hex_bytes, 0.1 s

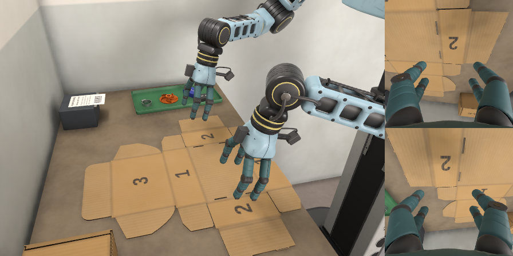R 3 441 775, -24 96 -17, 26 -10 -96, 88, tips 19 -53 133, 19 51 133, -19 51 133, -19 -51 133. L 96 440 483, -29 96 3, 20 10 -97, 86, tips 19 53 133, 19 -50 133, -19 -49 133, -19 50 133. Base. Camera 554, 0 55 83, 100 1 0

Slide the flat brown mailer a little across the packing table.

7A67EE8707F88168002C680081A8008007E98028007E980280081780278580F87A7FB8127FC2CD8007E38008008208068008208068007E0806800800800
